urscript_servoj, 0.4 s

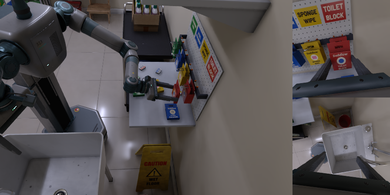R joints 2 114 21 119 -58 97 -145, 387 -463 406, 0 0 -100, 0 -100 0, 128. L joints 63 10 -75 89 -12 -95 82, 819 57 197, 91 33 -27, 34 -94 -2, 78. Torso joints 767. Base. Camera 803 -638 974, -13 61 -78, 96 28 7
servoj([0.0392, 1.9903, 0.3626, 2.0687, -1.0089, 1.6917, -2.5377]) # right
rq_move(0) # right
servoj([1.1026, 0.1822, -1.3119, 1.5462, -0.2076, -1.6525, 1.4325]) # left
rq_move(99) # left
set_torso([0.767])
set_base([0.000, 0.000, 0.0000])

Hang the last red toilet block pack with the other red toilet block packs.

servoj([1.1007, 0.1815, -1.3076, 1.5361, -0.2209, -1.6403, 1.4483]) # left
rq_move(105) # left
set_base([0.000, 0.000, 0.0002])
